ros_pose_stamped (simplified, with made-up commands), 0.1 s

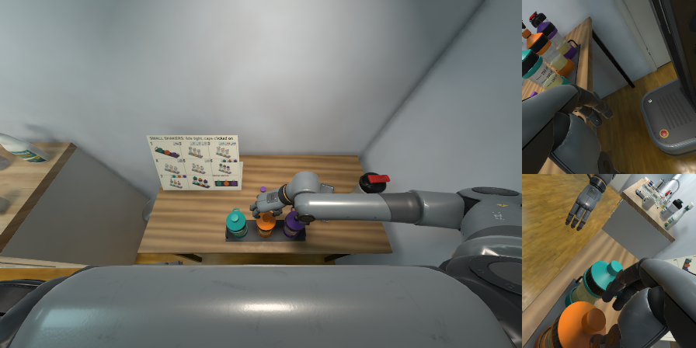R 335 -20 1020, 1 1 -100, 1 100 1, 43, tips 17 17 123, 26 77 124, 6 76 124, -13 40 66. L 132 362 866, -1 0 -100, -25 97 1, 80, tips 17 2 124, 28 -95 125, 6 -95 125, -17 -96 121. Base. Head 0 58. Camera 119 0 1650, 53 0 -85, 0 -100 0
right_pose: {position: {x: 0.3354, y: -0.0199, z: 1.0203}, orientation: {x: 0.006, y: 1.000, z: 0.007, w: 0.005}}
right_gripper: {position: 0.0428}
right_thumb: {thumb_x: 0.0171, thumb_y: 0.0170, thumb_z: 0.1232}
right_index: {index_x: 0.0263, index_y: 0.0766, index_z: 0.1244}
right_middle: {middle_x: 0.0056, middle_y: 0.0759, middle_z: 0.1240}
right_ring: {ring_x: -0.0131, ring_y: 0.0405, ring_z: 0.0663}
left_pose: {position: {x: 0.1317, y: 0.3618, z: 0.8655}, orientation: {x: 0.125, y: -0.992, z: -0.002, w: 0.003}}
left_gripper: {position: 0.0803}
left_thumb: {thumb_x: 0.0166, thumb_y: 0.0019, thumb_z: 0.1236}
left_index: {index_x: 0.0280, index_y: -0.0949, index_z: 0.1246}
left_middle: {middle_x: 0.0056, middle_y: -0.0950, middle_z: 0.1247}
left_ring: {ring_x: -0.0170, ring_y: -0.0956, ring_z: 0.1211}
base: {forward: 0.0000, left: 0.0000, turn_left: 0.000}
head: {pan: 0.001, tilt: 1.014}

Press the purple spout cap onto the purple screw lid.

right_pose: {position: {x: 0.3698, y: -0.0190, z: 1.0068}, orientation: {x: 0.048, y: 0.999, z: 0.006, w: 0.003}}
right_gripper: {position: 0.0489}
right_thumb: {thumb_x: 0.0170, thumb_y: 0.0145, thumb_z: 0.1231}
right_index: {index_x: 0.0262, index_y: 0.0796, index_z: 0.1244}
right_middle: {middle_x: 0.0056, middle_y: 0.0799, middle_z: 0.1240}
right_ring: {ring_x: -0.0132, ring_y: 0.0405, ring_z: 0.0664}
left_pose: {position: {x: 0.1318, y: 0.3619, z: 0.8654}, orientation: {x: 0.125, y: -0.992, z: -0.002, w: 0.003}}
left_gripper: {position: 0.0804}
left_thumb: {thumb_x: 0.0165, thumb_y: 0.0018, thumb_z: 0.1236}
left_index: {index_x: 0.0278, index_y: -0.0953, index_z: 0.1246}
left_middle: {middle_x: 0.0056, middle_y: -0.0952, middle_z: 0.1247}
left_ring: {ring_x: -0.0168, ring_y: -0.0957, ring_z: 0.1210}
base: {forward: 0.0001, left: 0.0000, turn_left: 0.000}
